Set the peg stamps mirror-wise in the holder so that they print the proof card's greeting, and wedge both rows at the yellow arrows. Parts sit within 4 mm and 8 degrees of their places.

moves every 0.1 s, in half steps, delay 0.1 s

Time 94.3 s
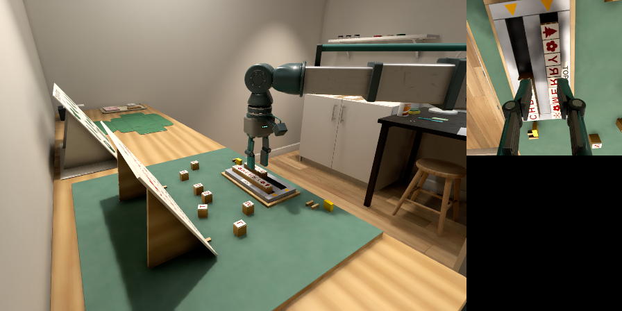C522 R513570406500600500411500455032e535514397

R392500386500542500500
R393504384498542499500
R394516386498540499500
R401530392500538500500
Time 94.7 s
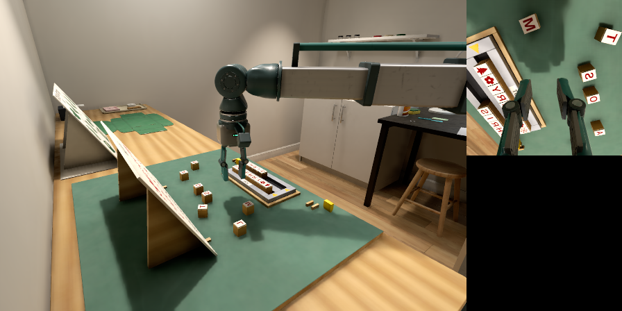C522 R495571387500600500403500478032e518514381

R420538414500532500500
R442538439499524502500
R468524466
R486512484
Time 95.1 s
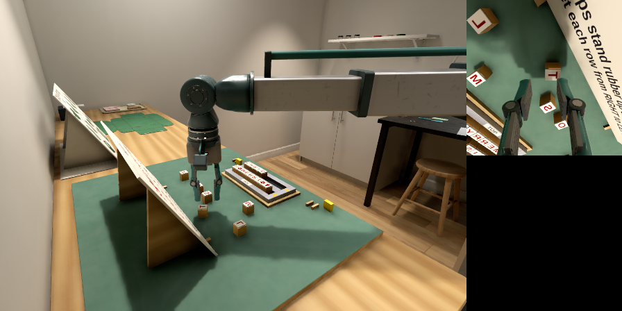C522 R483576374500600501400501494032e508518372

hold
hold
hold
R500512500
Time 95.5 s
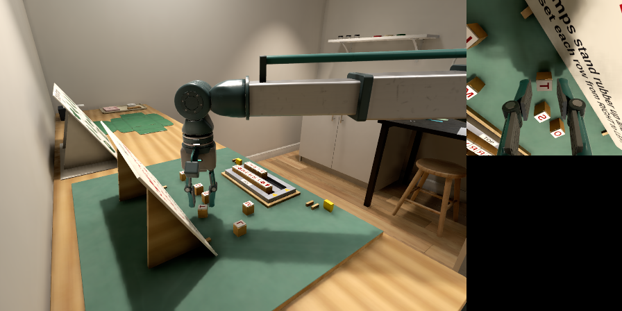C522 R481577372500600500400500496032e507520370

R500524500
R500530500
R500526500500500500480
R500516500
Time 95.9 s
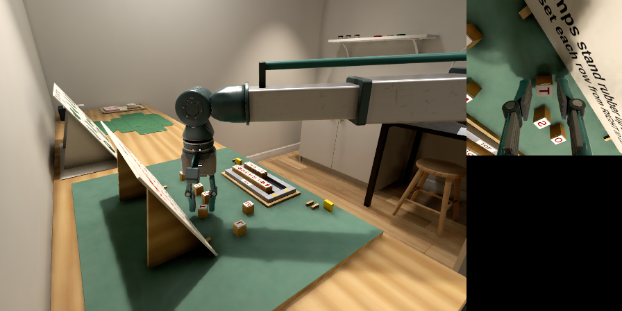C522 R481581372500600500400500496032e507522370

hold
hold
hold
hold
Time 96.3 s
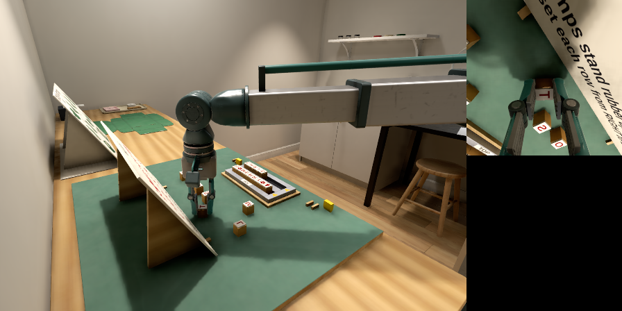C522 R481582372500600500400500496021e507524370

R501496502
R515478512500496500500
R532456527500490500500
R564432555500478500500
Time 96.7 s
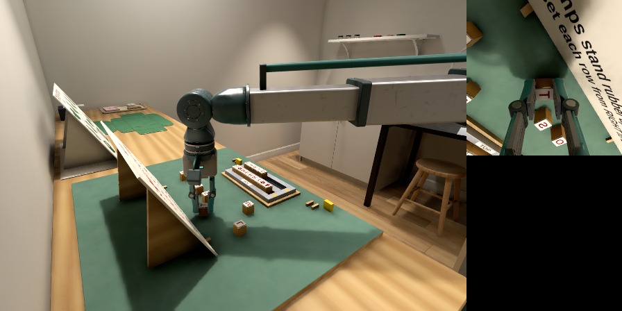C522 R482580373500600500400500495021e507523371

R594422580501466498500
R616440600501458498500
R628464609500454500500
R631488612500454500500
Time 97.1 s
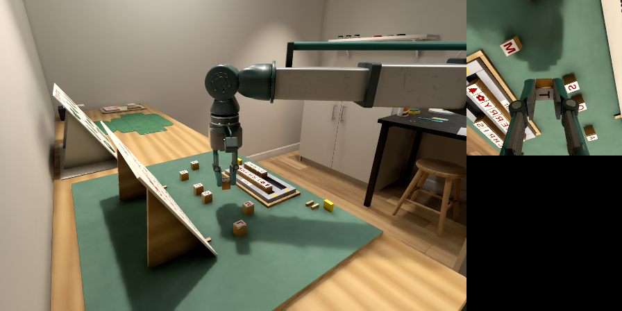C522 R500569388500600500404500473021e525513385

R631500612500454500500
R620518601501458498500
R601536586501464498500
R569544558502474499500
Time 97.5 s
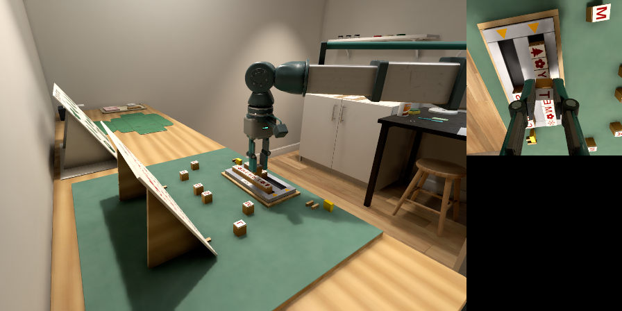C522 R519570404500600499412499453021e541513396

R540540536
R517528515
R505514505500498500500
hold
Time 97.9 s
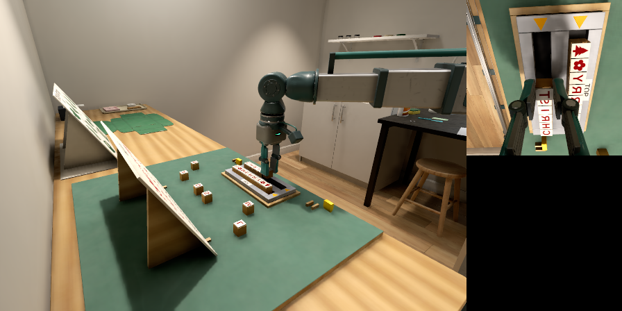C522 R526576410500600500417500445021e549519402

hold
R500500500
hold
R499502502
R499504504
R496506505
R496510505
